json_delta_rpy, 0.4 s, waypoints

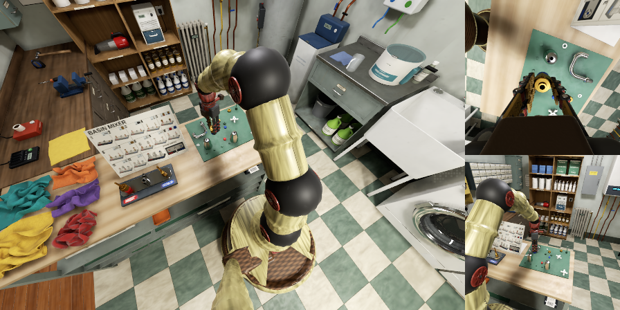R 609 51 177, 0 -1 -100, 88 47 -1, 35. Base. Camera 40 167 860, 46 -19 -87, -38 -93 0

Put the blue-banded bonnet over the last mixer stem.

{"arm": {"position": {"x": -33.7, "y": 115.7, "z": 16.8}, "rotation": {"roll": 0.8, "pitch": 0.2, "yaw": 27.2}, "grip": 0.20}, "base": {"forward": 0.0, "left": 0.1, "turn_left": 0.0}}
